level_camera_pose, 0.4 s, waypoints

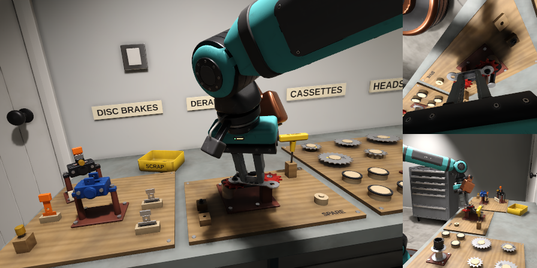R 84 196 387, 19 94 27, -90 6 44, 23. Camera 1108, -2 26 96, 100 8 0
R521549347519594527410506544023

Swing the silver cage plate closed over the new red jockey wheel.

R522549350512594532401508513000
